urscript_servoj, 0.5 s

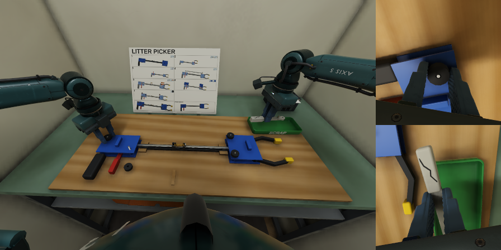R joints 103 45 -108 78 -77 83 -68, 542 -286 92, -1 4 -100, 99 16 0, 13. L joints 108 61 -117 104 96 -77 104, 448 316 55, 0 0 -100, 90 -44 0, 28. Torso joints 328. Base. Head 2 43. Camera 112 3 441, 73 3 -68, 4 -100 0
servoj([1.8052, 0.7784, -1.8928, 1.3655, -1.3354, 1.4414, -1.1863]) # right
rq_move(226) # right
servoj([1.8832, 1.0648, -2.0346, 1.8143, 1.6728, -1.3498, 1.8176]) # left
rq_move(191) # left
set_torso([0.328])
set_base([0.000, 0.000, 0.0000])
set_head([0.0411, 0.7511])

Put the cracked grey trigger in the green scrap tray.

servoj([1.7848, 0.7794, -1.8944, 1.2450, -1.3320, 1.4452, -1.2173]) # right
rq_move(254) # right
servoj([1.8846, 1.0646, -2.0375, 1.8150, 1.6713, -1.3492, 1.5502]) # left
rq_move(255) # left
set_torso([0.329])
